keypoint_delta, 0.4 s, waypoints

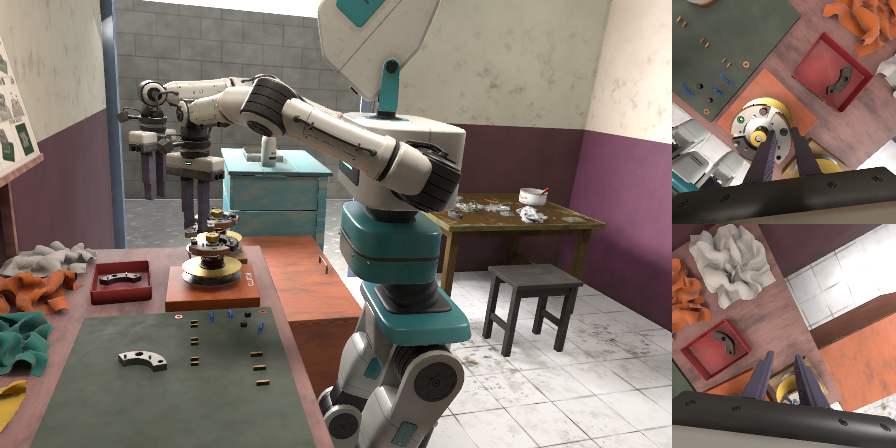R -458 336 1299, 0 100 0, 35 0 94, 36. L -305 363 1126, 0 100 0, -92 0 39, 28. Base. Camera 1368, 2 29 96, 100 -7 0

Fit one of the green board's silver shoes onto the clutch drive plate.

R500500500 L501505499525501489474501512 B500500500
